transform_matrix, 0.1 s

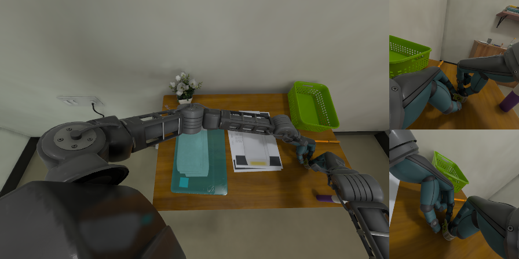R 677 -165 19, 9 2 -100, 97 21 9, 0, tips 13 38 125, 18 47 124, 6 44 73, -10 40 65. L 663 -133 24, -16 -69 -71, -98 21 1, 11, tips 15 -29 125, 15 -65 126, 6 -44 75, -10 -40 66. Base. Camera 196 49 598, 24 34 -91, 81 -58 0
right matrix: -0.206 0.975 0.087 0.677 0.979 0.205 0.017 -0.165 -0.001 0.089 -0.996 0.019; gripper: 0.000; thumb: 0.013 0.038 0.125; index: 0.018 0.047 0.124; middle: 0.006 0.044 0.073; ring: -0.010 0.040 0.065
left matrix: -0.147 -0.977 -0.157 0.663 -0.691 0.215 -0.691 -0.133 0.708 0.007 -0.706 0.024; gripper: 0.011; thumb: 0.015 -0.029 0.125; index: 0.015 -0.065 0.126; middle: 0.006 -0.044 0.075; ring: -0.010 -0.040 0.066
base: 0.000 0.000 0.000

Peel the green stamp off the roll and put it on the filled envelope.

right matrix: -0.205 0.975 0.085 0.675 0.979 0.204 0.016 -0.165 -0.002 0.087 -0.996 0.014; thumb: 0.015 0.043 0.123; index: 0.017 0.049 0.124; middle: 0.006 0.044 0.072; ring: -0.010 0.040 0.064
left matrix: -0.147 -0.977 -0.158 0.662 -0.691 0.215 -0.690 -0.133 0.708 0.008 -0.706 0.024; gripper: 0.002; thumb: 0.015 -0.036 0.125; index: 0.015 -0.059 0.126; ring: -0.010 -0.041 0.065
